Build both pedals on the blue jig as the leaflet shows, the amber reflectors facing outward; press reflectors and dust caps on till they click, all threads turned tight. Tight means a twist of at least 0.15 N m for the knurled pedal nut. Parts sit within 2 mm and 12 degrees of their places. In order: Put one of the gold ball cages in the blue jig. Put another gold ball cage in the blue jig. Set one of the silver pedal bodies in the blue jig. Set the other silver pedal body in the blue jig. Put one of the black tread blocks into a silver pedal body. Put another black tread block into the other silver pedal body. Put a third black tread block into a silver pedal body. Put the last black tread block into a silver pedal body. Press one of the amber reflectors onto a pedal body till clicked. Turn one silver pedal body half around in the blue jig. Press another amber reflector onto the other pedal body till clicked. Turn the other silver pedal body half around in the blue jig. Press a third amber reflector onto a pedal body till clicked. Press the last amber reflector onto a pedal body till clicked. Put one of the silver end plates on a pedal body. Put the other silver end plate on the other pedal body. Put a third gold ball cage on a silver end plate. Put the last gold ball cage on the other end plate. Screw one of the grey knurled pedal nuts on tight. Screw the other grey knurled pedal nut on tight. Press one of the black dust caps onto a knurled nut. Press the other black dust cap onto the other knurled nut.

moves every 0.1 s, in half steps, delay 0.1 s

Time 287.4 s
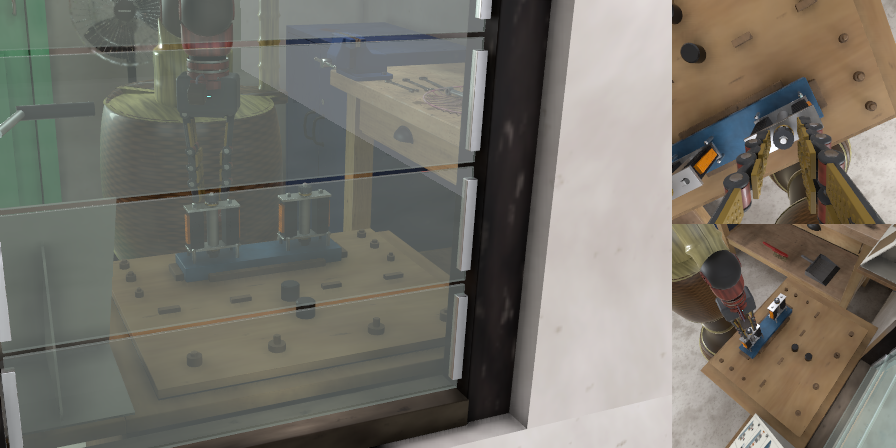C520 R453609590500600499400500503028e439463660

hold
hold
hold
hold
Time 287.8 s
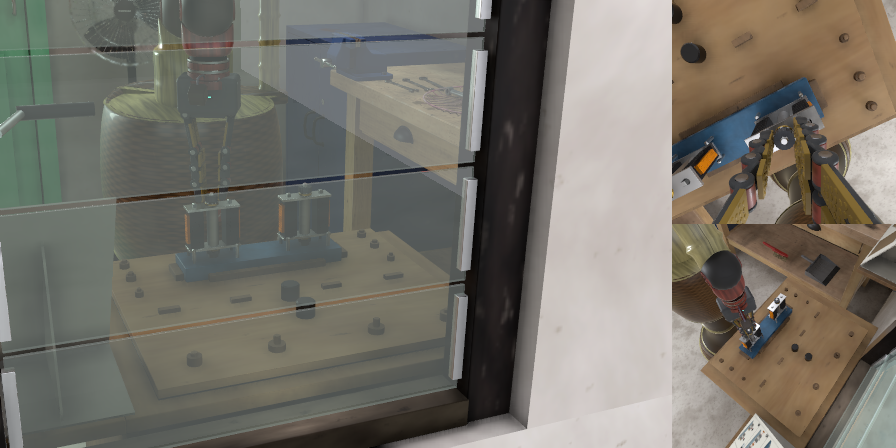C520 R453609590500600499400500503020e439463660

hold
R498496502500508500500
R498496502500546498500
R498496502500590498500
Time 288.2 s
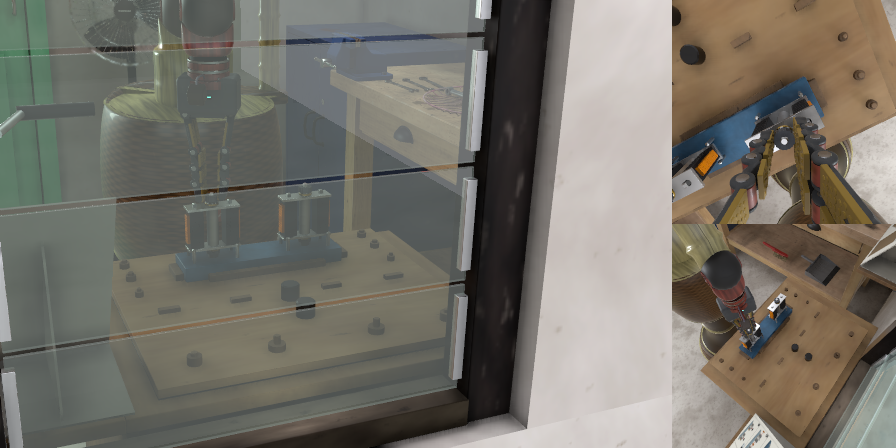C520 R453609590500600499400500508020e439463660

R498496502500614500500
R498496502500618500500
R498496502500618500500
R498496502500618500500
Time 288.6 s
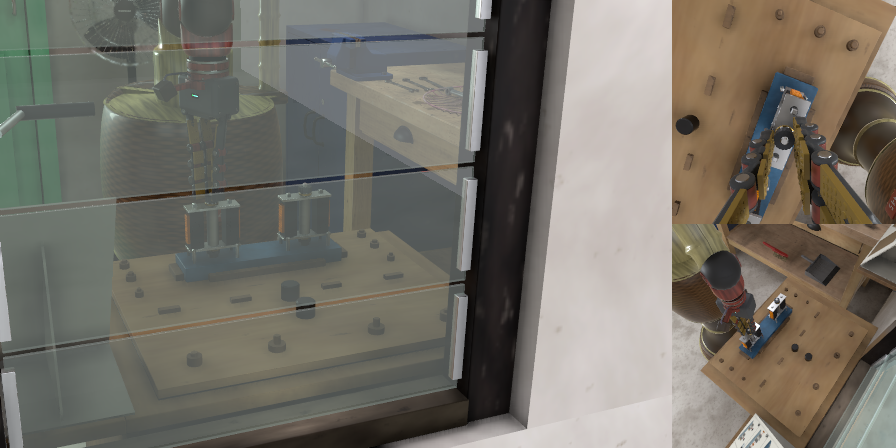C520 R453609590501600499435501576020e438463660

R500496502500618500500
R500496502500618498500
R500496502500618498500
R500496502500618498500
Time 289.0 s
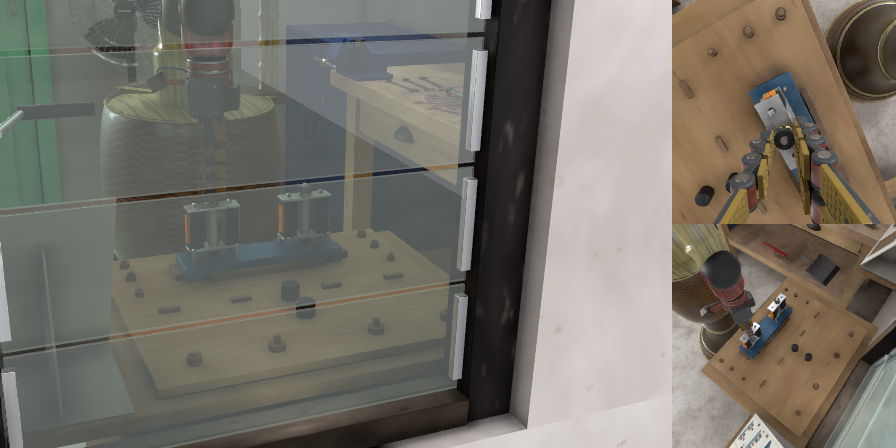C520 R453609590501600499512501599020e439463660

R500496502502618500500
R500496500502618500500
R500496500500618498500
R500496500498618498500
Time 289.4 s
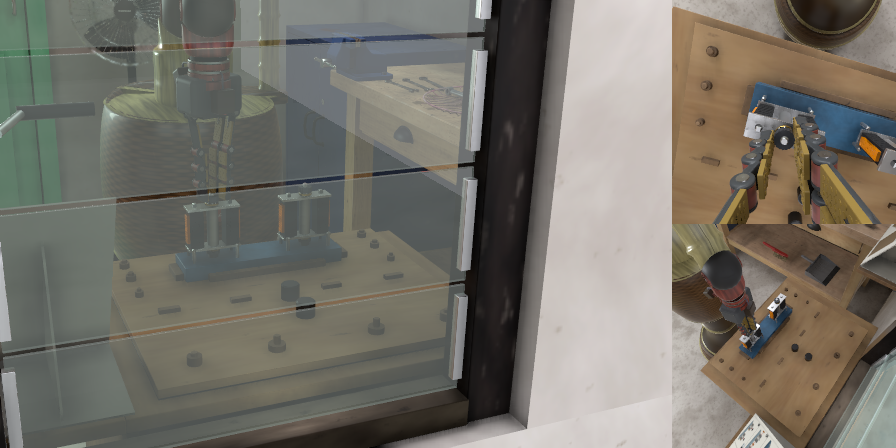C520 R453609590500600499581501558020e439463659

R500496500498618498500
R500496500500618498500
R500496500500618498500
R498496500500618498500
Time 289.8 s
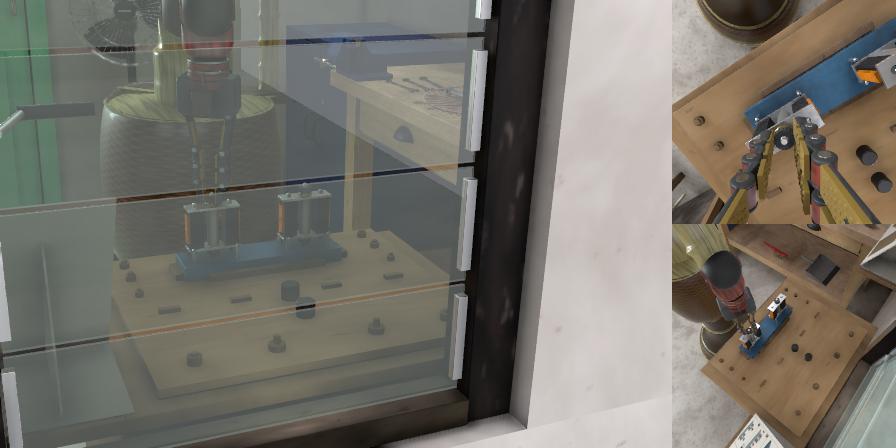C520 R453609590500600499598500479020e439463659

R498496500498618500500
R498496500498618500500
R498496500498618500500
R498496500500620498500
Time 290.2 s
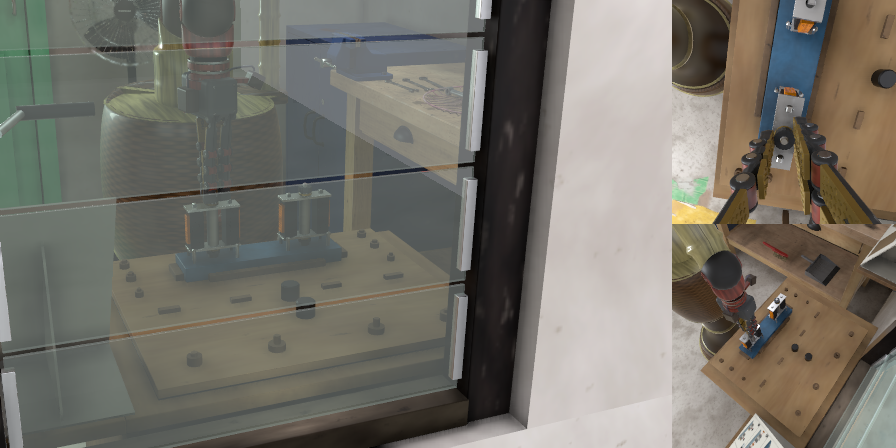C520 R453609590500600499550499414020e439463659

R498496500500620498500
R498496500500618500500
R498496500500618500500
R498496500500618500500
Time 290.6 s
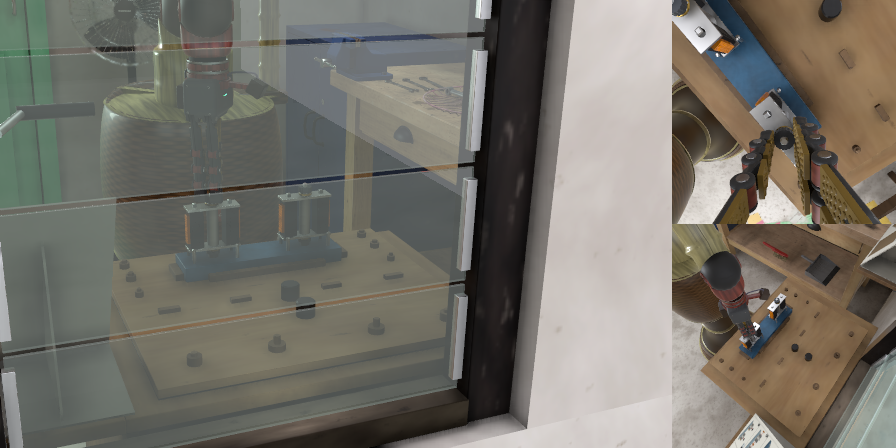C520 R453609590501600499470500405020e439463659

R498496500500618500500
R498496500500610500500
R498496502500572500500
R498496502500530500500
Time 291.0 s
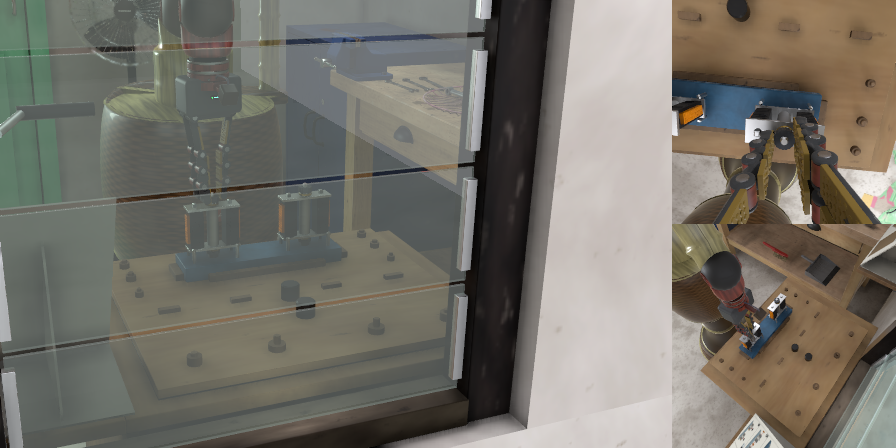C520 R453609590501600499411500454020e439463659

hold
hold
R498496502500500500510
R498496502500500500508
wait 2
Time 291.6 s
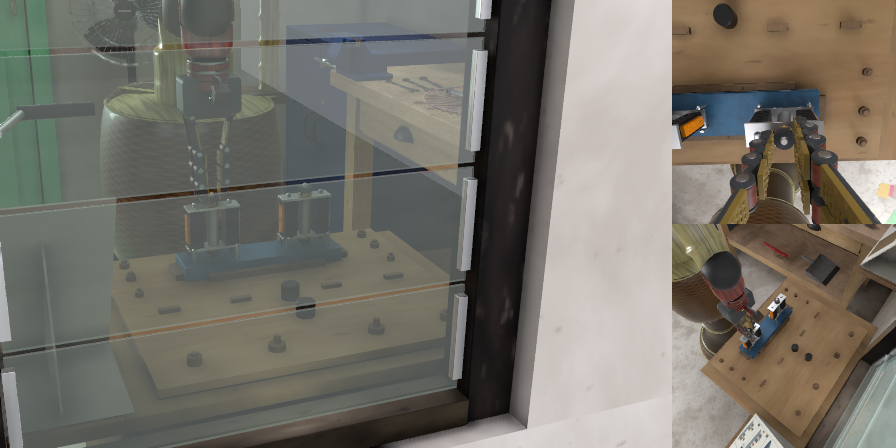C520 R453609590501600499409500460020e439462659

hold
hold
R500498502500492500500
R500498502500454500500
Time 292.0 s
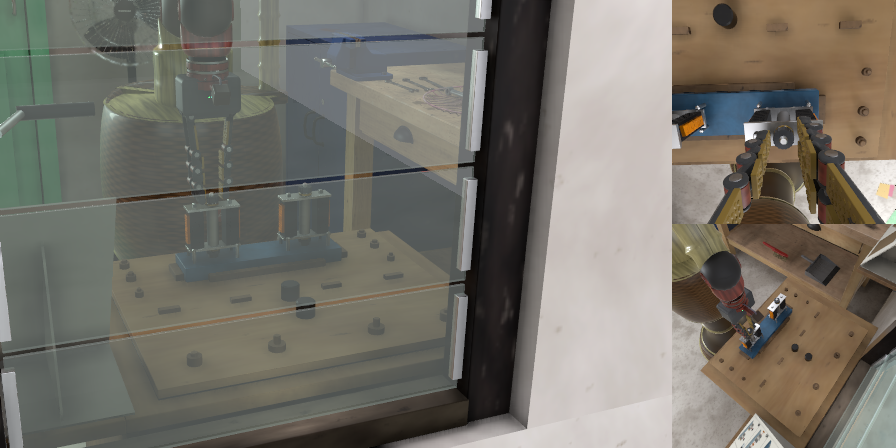C520 R453609590501600499409500460028e439462659

R498498502498410500500
R498496502498386500500
R498496502500382500500
R500496502500382500500
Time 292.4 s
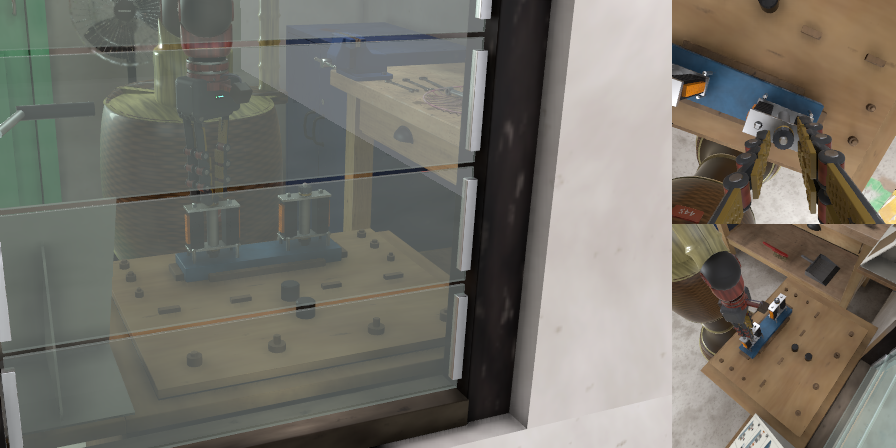C520 R453609590501600499441499420028e439462659

R500498502500382500500
R500498502500382500500
R498498502500382500500
R498498502498382500500
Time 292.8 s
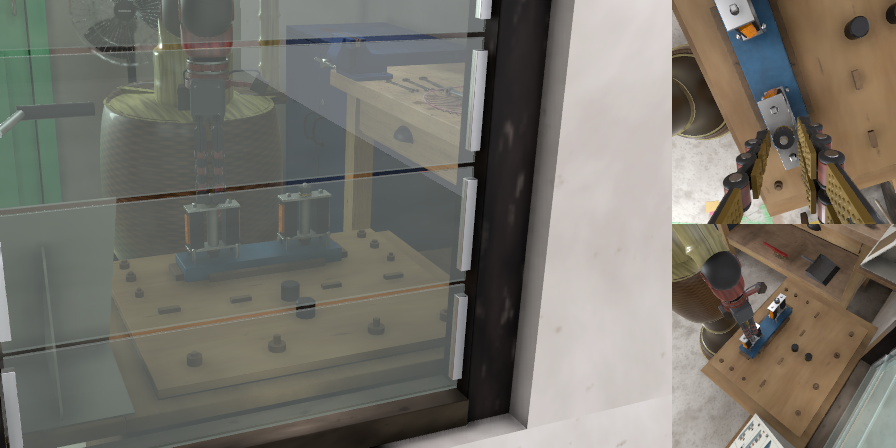C520 R453609590501600499520499402028e439462659

R498498502498382500500
R500496502500382500500
R500496500500384500500
R500496500500384500500
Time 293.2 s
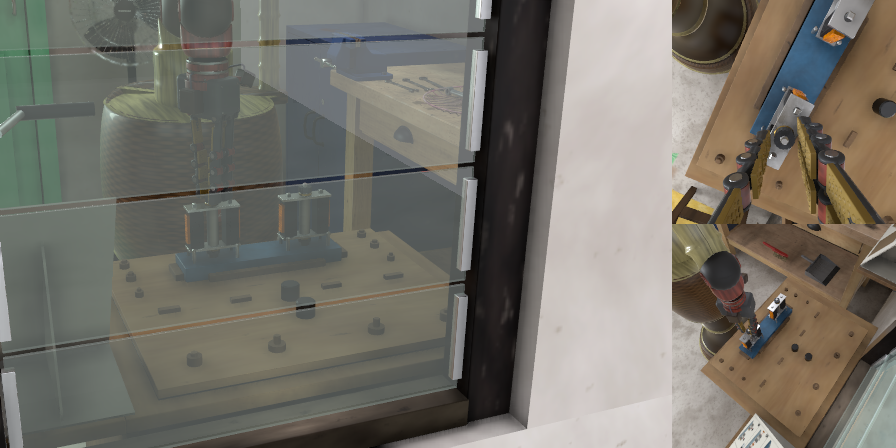C520 R453609590501600499586499449028e439462659

R498498502498382500500
R498498502498382500500
R498498504500382502500
R500496502500382502500
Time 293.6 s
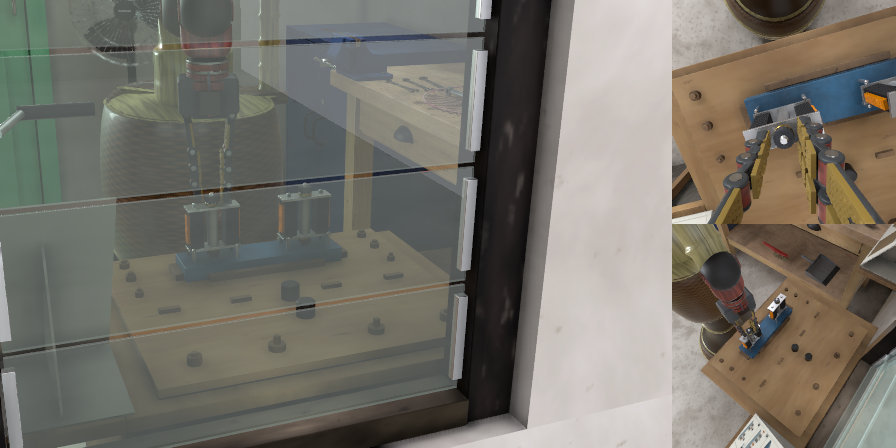C520 R453610590501600499596499528028e439462659

R500496500500382500500
R500496502500382500500
R498498502498382500500
R498498502498382500500
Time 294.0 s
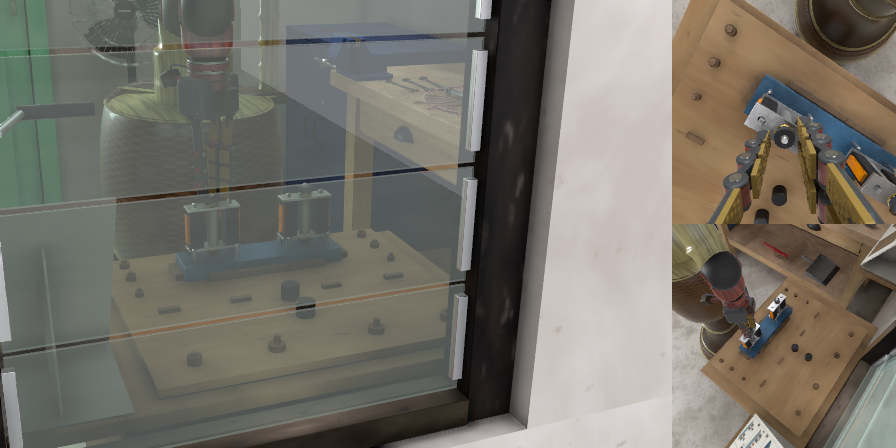C520 R453609590500600499544501590028e439462659

R498498502500382500500
R500496502500382500500
R500496502500382500500
R500498502498382500500
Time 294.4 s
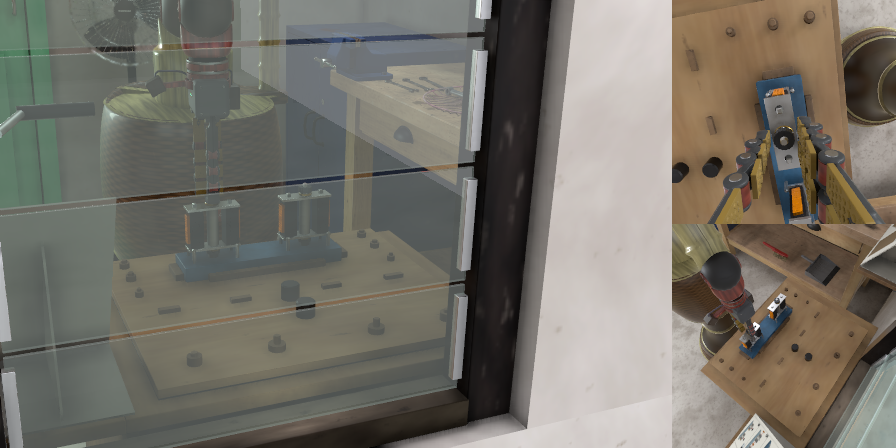C520 R453609590501600499463501593028e439462659

R498498502498382500500
R498498502500382500500
R498496500500390500500
R500496502500428500500
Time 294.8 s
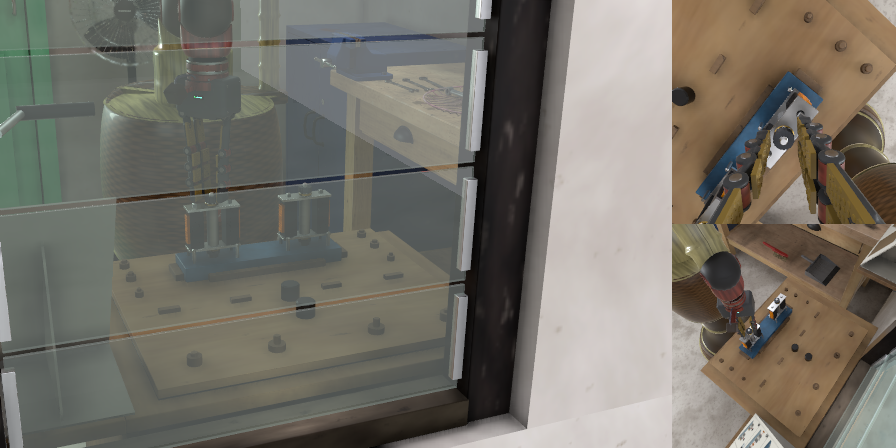C520 R453609590501600499406501535028e439462659

hold
hold
R498498502498500500472
hold
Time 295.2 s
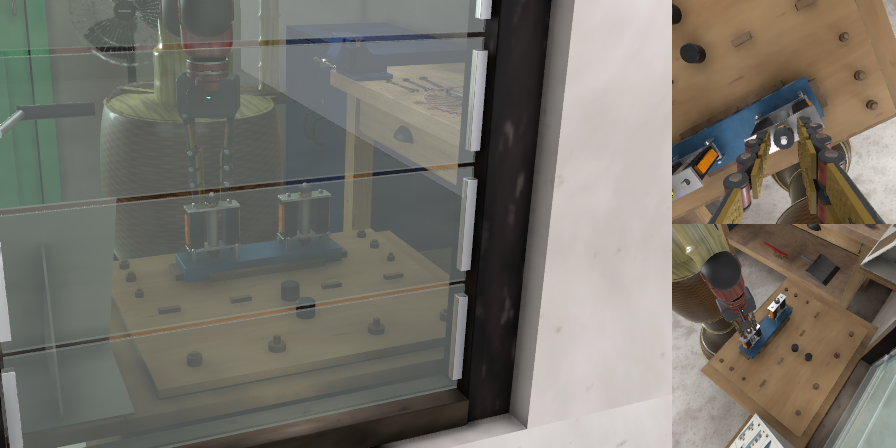C520 R453609590501600499400501504028e439462659

R500498502500500500500
R500496500
hold
hold
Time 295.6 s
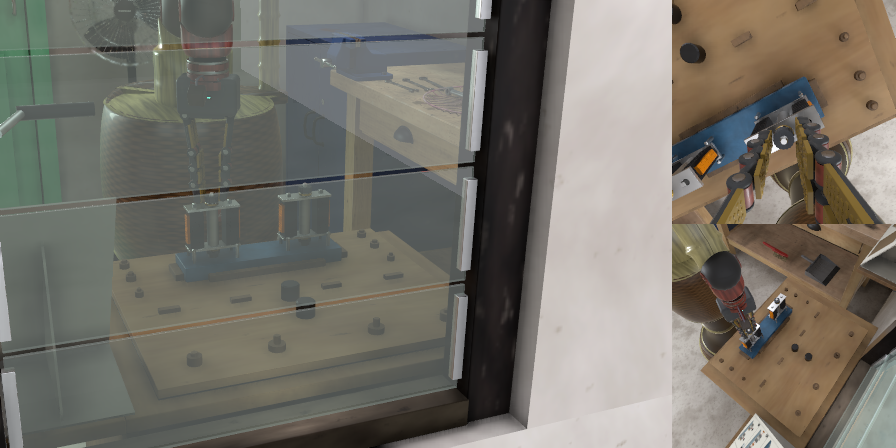C520 R453610590501600499400501504021e439462659

hold
hold
R498496502500508500500
R498496502500546500500
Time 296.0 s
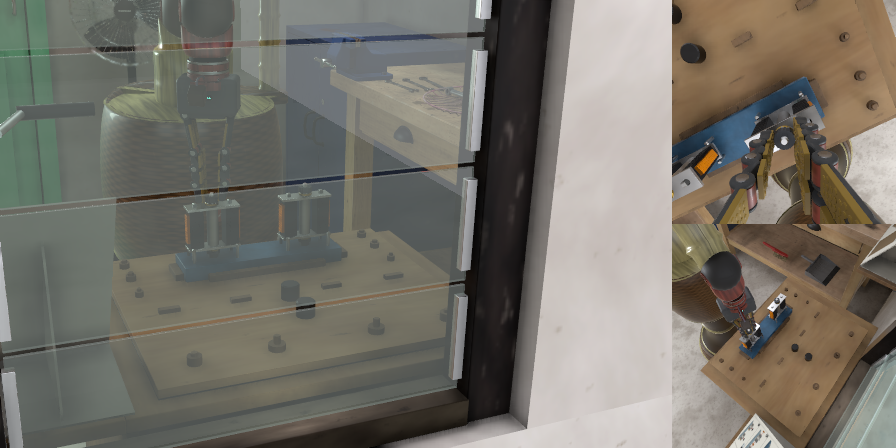C520 R453610590501600499400501503020e439462659

R498496502500586500500
R498496502500608500500
R498496502500614500500
R498496502500616500500
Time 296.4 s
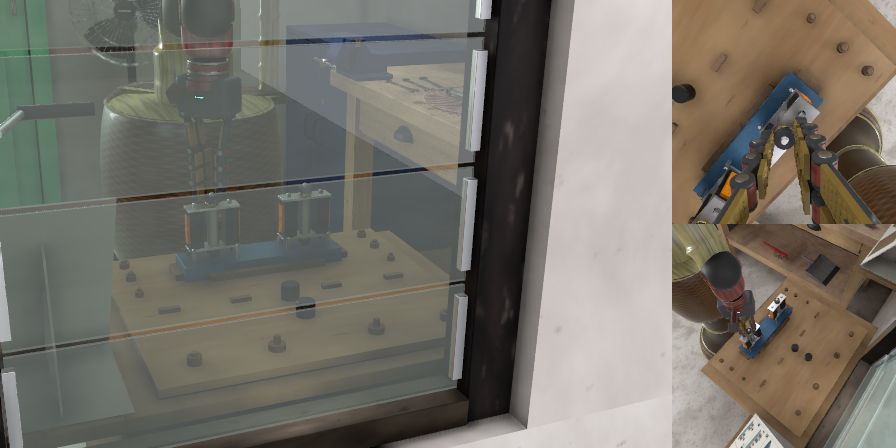C520 R453610590501600499414501551020e439462659

R498496502500614500500
R498496502500614500500
R498496502500614500500
R498496502500614498500
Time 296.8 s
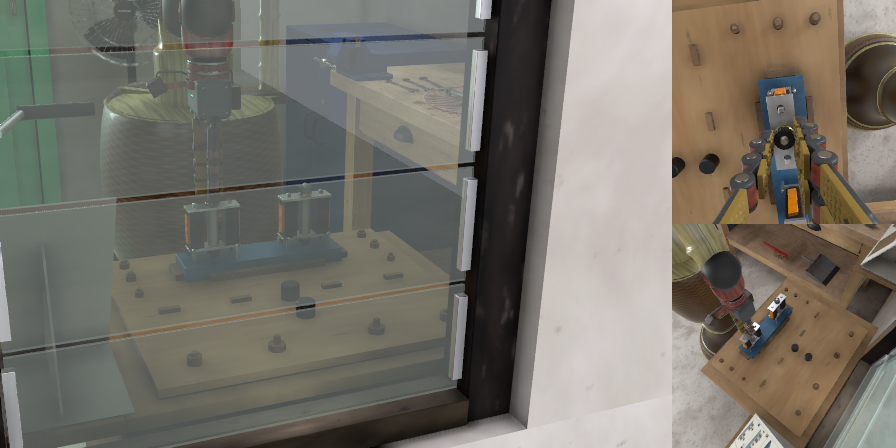C520 R453610590500600499477501597020e439462659

R498496502500614498500
R500496502500616500500
R500496502502616500500
R500496502500614500500
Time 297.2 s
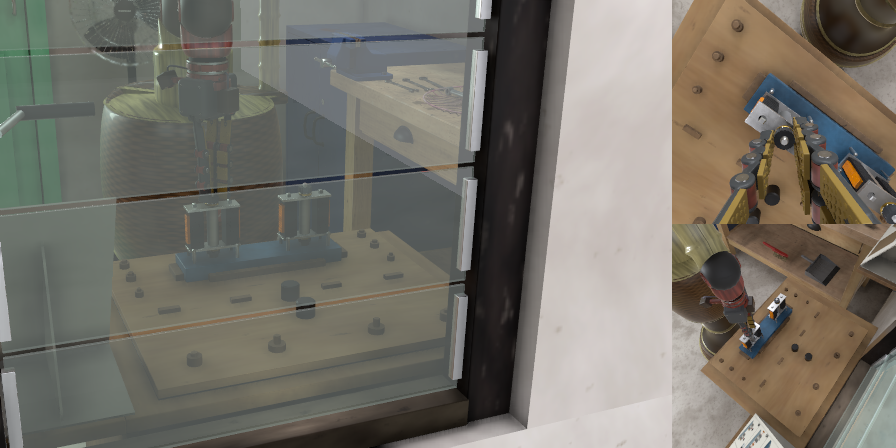C520 R453610590500600498555501584020e439462659

R500496502500614498500
R500496502500614498500
R500496500500614498500
R500496500500614498500
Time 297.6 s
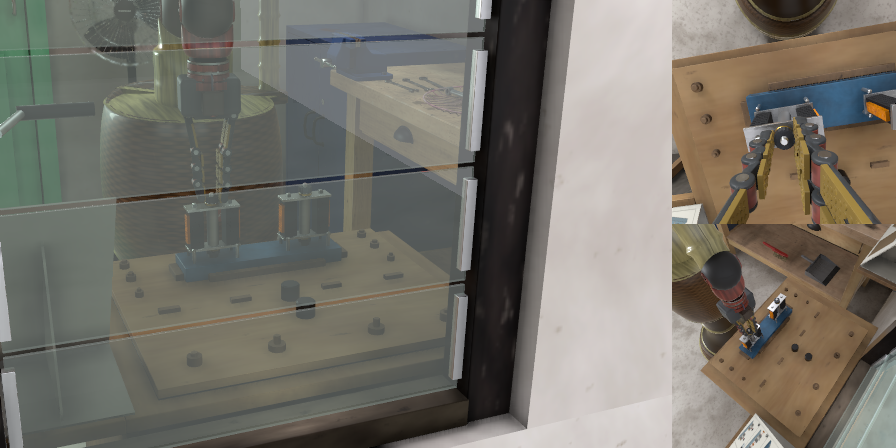C520 R453610590500600499598500519020e439462659

R500496500500616498500
R500496500500616500500
R498496500500614500500
R498496500498614500500
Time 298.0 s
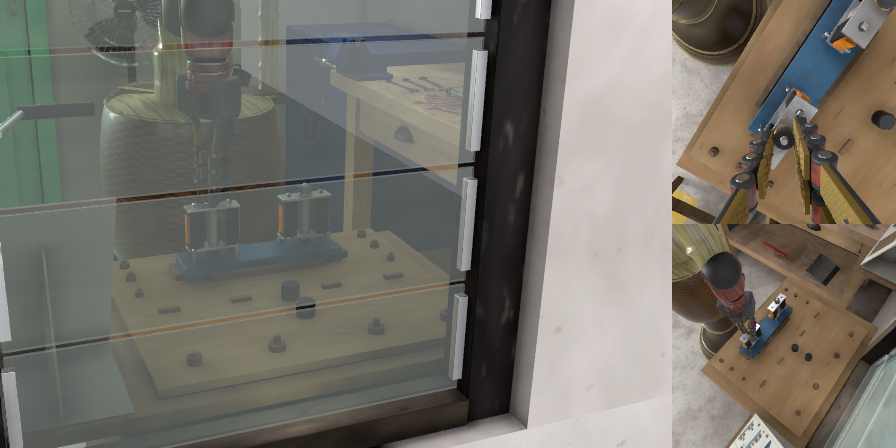C520 R453610590500600499581499442020e439462658

R498496500498616500500
R498496500498616500500
R498496500500616498500
R498496500500616498500
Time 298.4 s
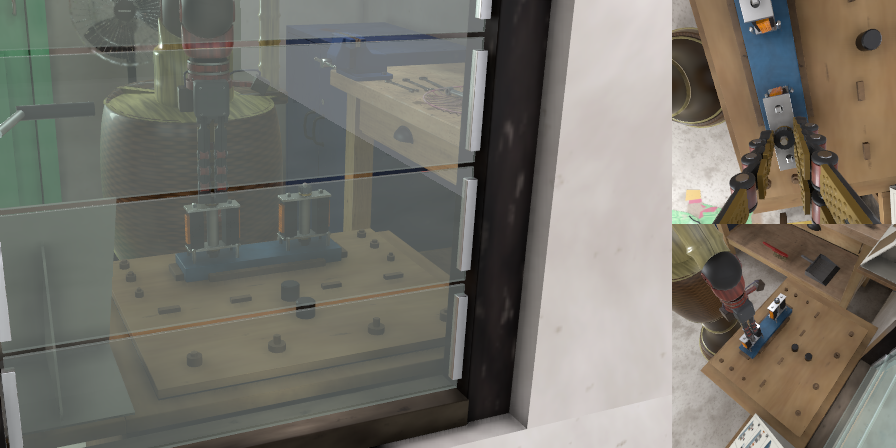C520 R453610590500600499515499401020e439462658

R498498500500616500500
R496498502500616502500
R498498500498608500500
R496498502500572500500
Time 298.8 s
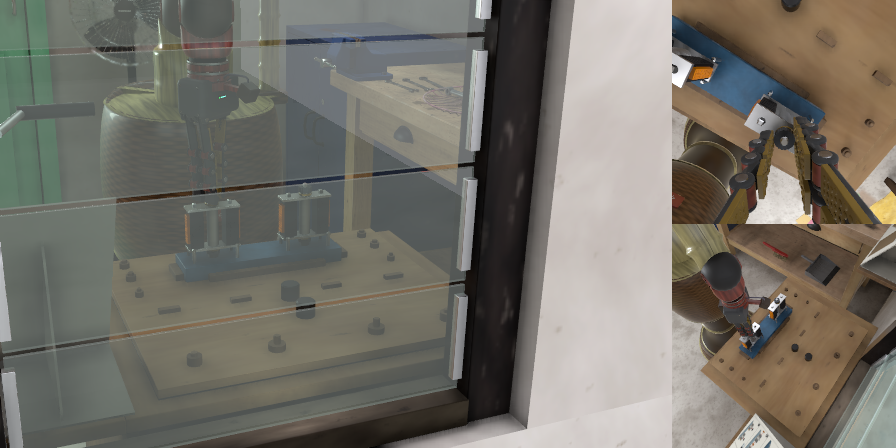C520 R453610590501600499439500421020e439462658

hold
R498496500500506500500
hold
R498496500498502500511
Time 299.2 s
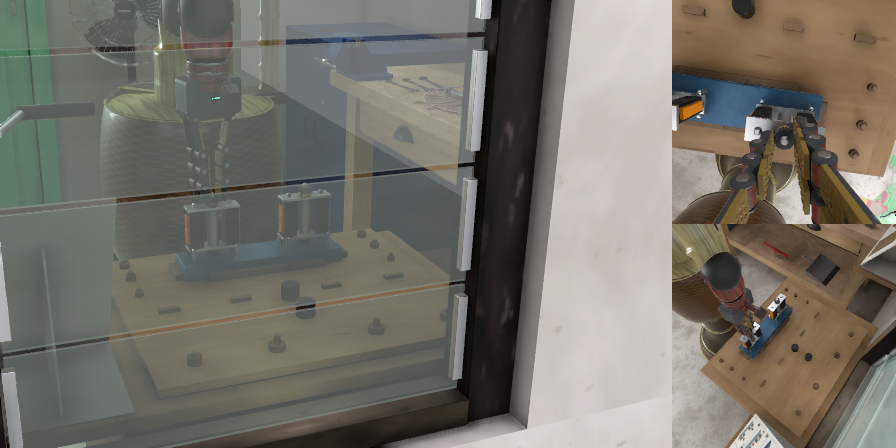C520 R453610590501600499417500444019e439462658

hold
hold
hold
hold
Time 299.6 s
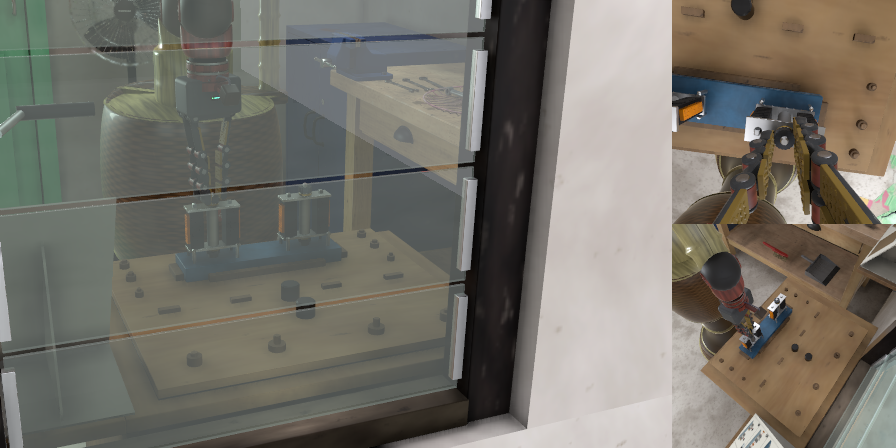C520 R453610590501600499417500444019e439462658

R498498502
hold
hold
R500492502
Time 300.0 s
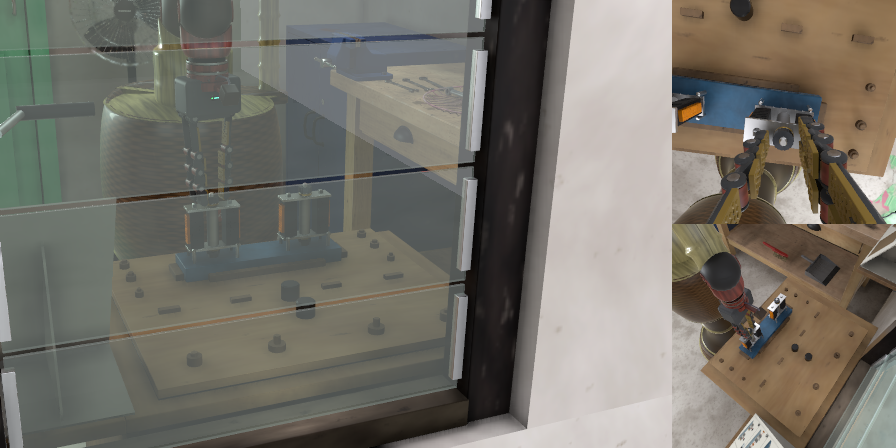C520 R453610590501600499417500445031e439462658

R504474498500498500500
R511462493500494500509
R535490474500482500500
R561534455502470500500
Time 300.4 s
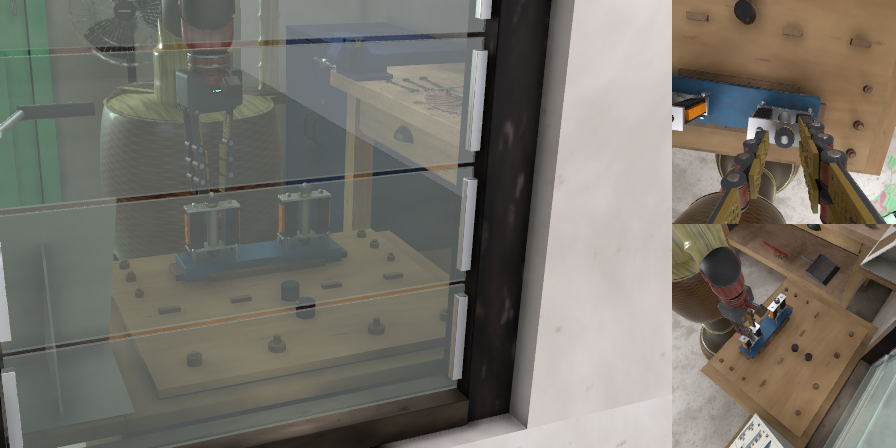C520 R454606589501600498418500443031e439461660

R577564442502466500500
R579568438500464500500
R577564444498464500500
R574560448498464500500
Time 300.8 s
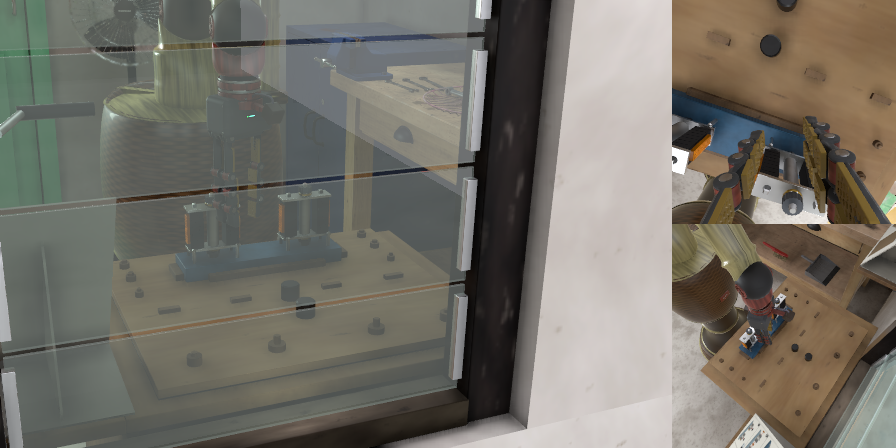C520 R468616578500600500432500426040e447470646

R568554451498468498500
R559548456498472498500
R544534469498480498500
R528520481498488498500
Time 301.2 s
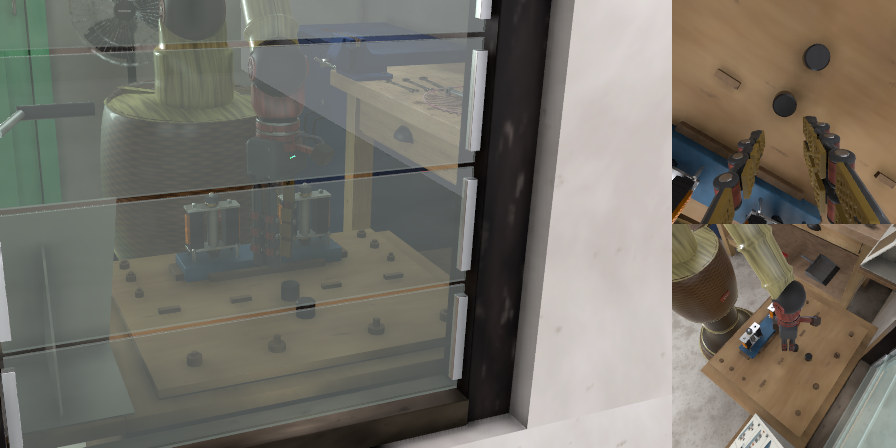C520 R482627567500600500451500413040e456482634

R511506491498494498500
hold
R498498502
hold
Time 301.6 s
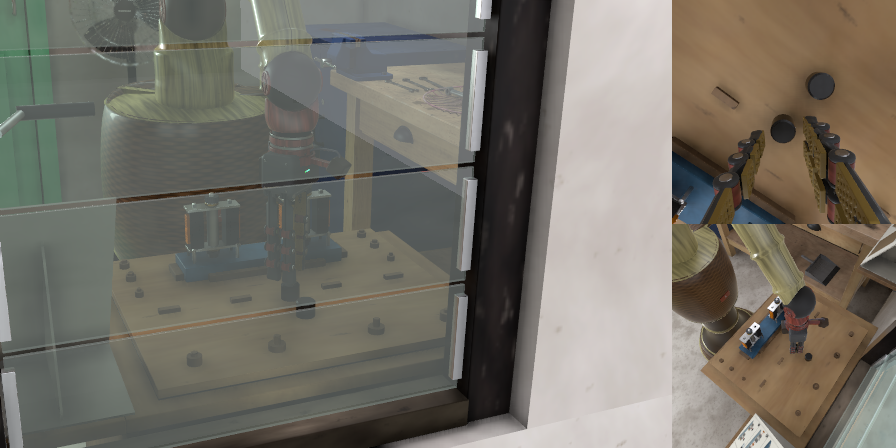C520 R486630564500600500456500410040e459485631

hold
hold
R500516502
R500532502498500500500
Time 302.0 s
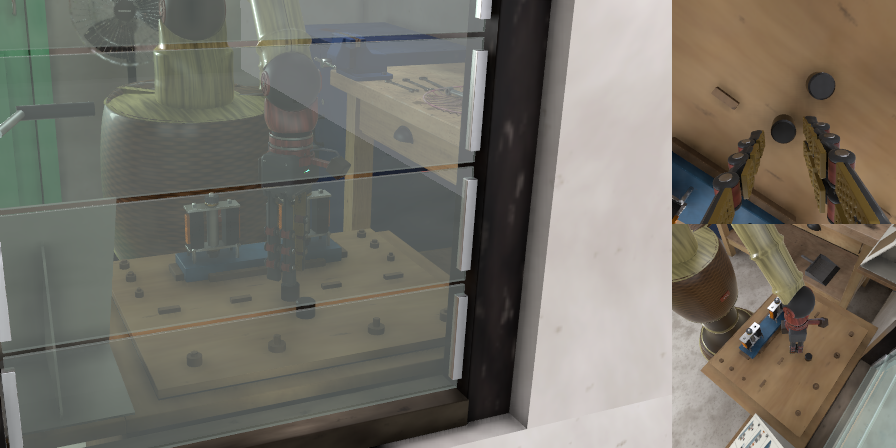C520 R486631564500600500456500410040e459485631

R500536502
R498522500
R498510502
hold
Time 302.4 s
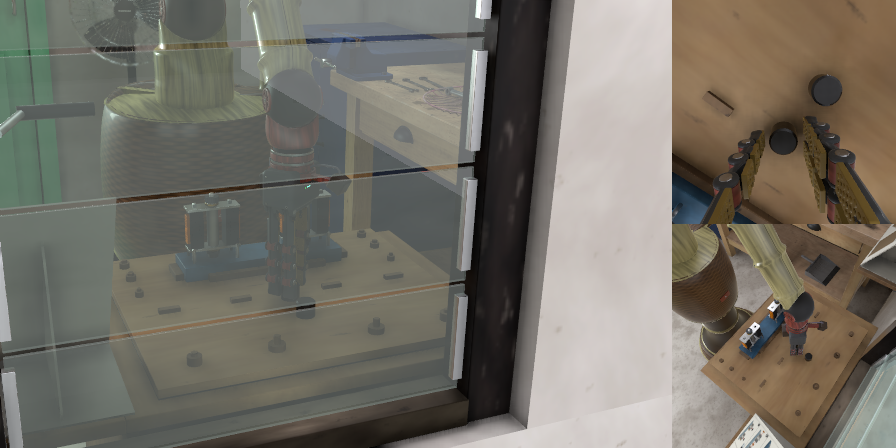C520 R486637564500600499456499410040e460489629

hold
R498496502500500500460
hold
hold
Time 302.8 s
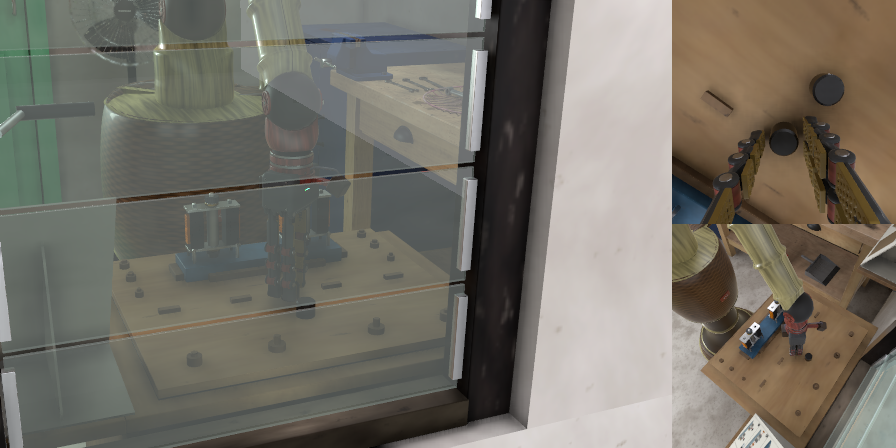C520 R486638564500600499456499410040e460489629

hold
hold
hold
hold
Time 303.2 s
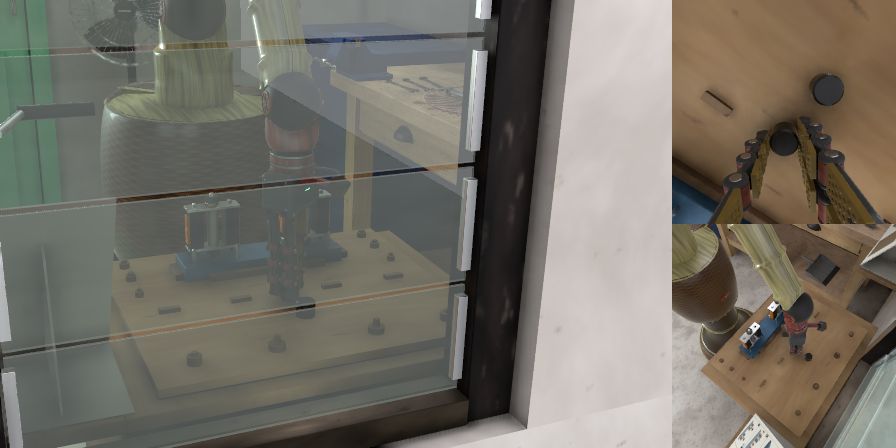C520 R486638564500600499456499410028e460489629

hold
hold
hold
hold
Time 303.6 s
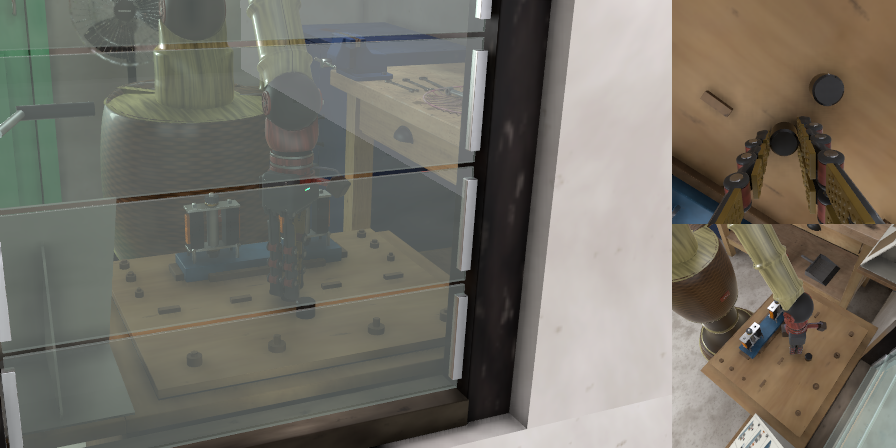C520 R486638564500600499456499410027e460489629

hold
R498474502
R493448505
R480420514
R465412528
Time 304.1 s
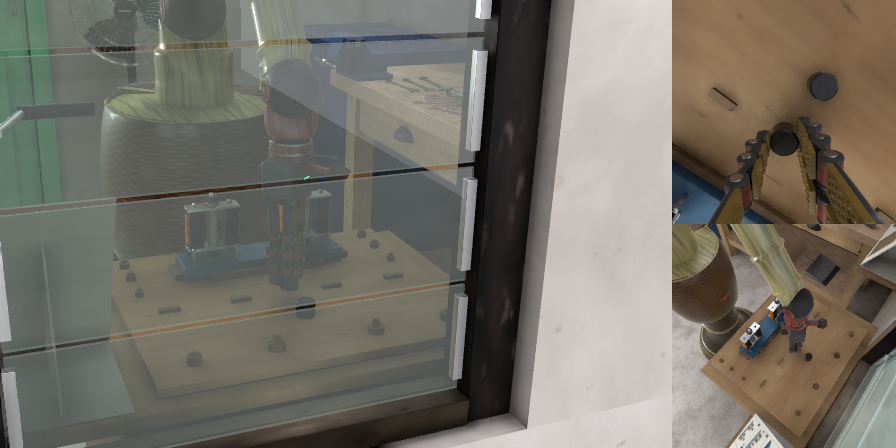C520 R485631565500600499456499410027e459486631

R447416540
R432430551
R425440556
R425442556
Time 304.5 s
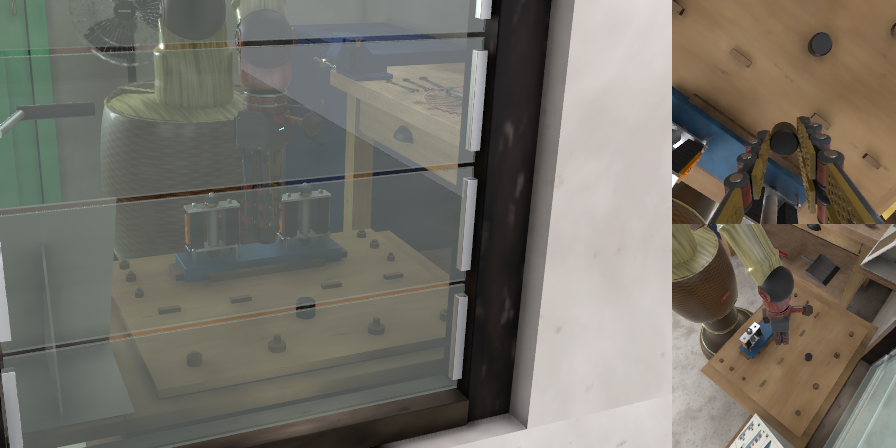C520 R474616574501600498456499410027e451473642

R425442556
R427444554
R434450551
R445460542
